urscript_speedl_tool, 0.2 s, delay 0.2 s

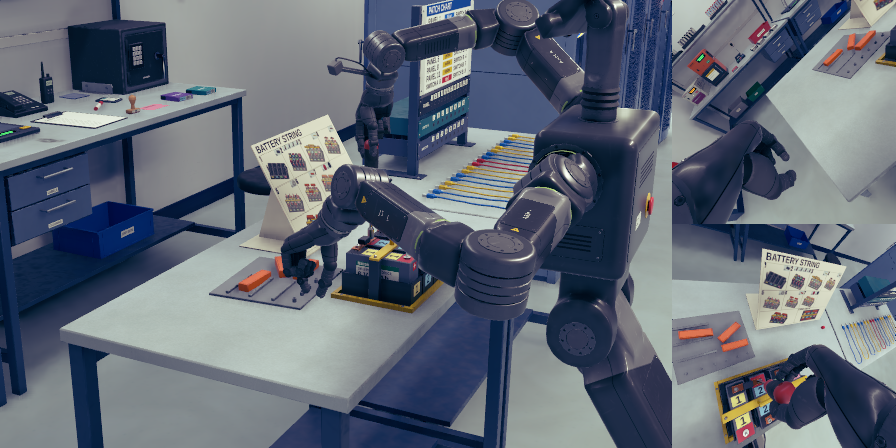R 75 482 1969, 7 95 -30, -22 31 92, 30, tips 15 23 124, 24 66 125, 6 69 126, -10 42 60, -21 40 55. L -36 592 1451, 0 100 0, 81 0 -58, 6, tips 16 -32 124, 16 -62 126, 6 -43 74, -10 -40 66, -22 -39 59. Base. Camera 792, 0 31 95, 100 0 0

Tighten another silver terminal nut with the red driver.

speedl(in_tool([-0.018, 0.025, -0.009, 0.00, 0.00, 0.00]), a=5) # right
rq_move(216) # right
set_thumb([0.000, 0.000, 0.000]) # right
set_index([0.000, 0.000, 0.000]) # right
set_middle([0.000, 0.000, 0.000]) # right
set_ring([0.000, 0.000, 0.000]) # right
set_little([0.000, 0.000, 0.000]) # right
speedl(in_tool([0.000, 0.000, 0.000, 0.00, 0.00, 0.00]), a=5) # left
rq_move(239) # left
set_thumb([0.000, 0.000, 0.000]) # left
set_index([0.000, 0.000, 0.000]) # left
set_middle([0.000, 0.000, 0.000]) # left
set_ring([0.000, 0.000, 0.000]) # left
set_little([0.000, 0.000, 0.000]) # left
set_base([0.000, 0.000, 0.00])
